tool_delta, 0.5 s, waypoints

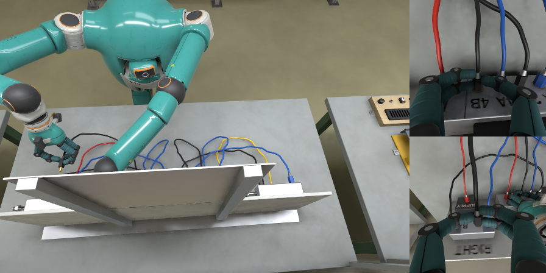R -415 701 249, 3 94 -34, 100 -1 6, 8, tips 0 -14 129, 12 9 130, -12 14 131. L -229 868 178, 9 99 -10, 100 -8 3, 9, tips 0 14 130, 12 -11 130, -12 -13 131. Base. Camera 931, 3 90 44, 100 -3 0

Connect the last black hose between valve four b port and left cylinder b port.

R500501499500500500492t500514491i500489493m500486492 L502500499500500500517t500508500i500490501m500492500 B500500500
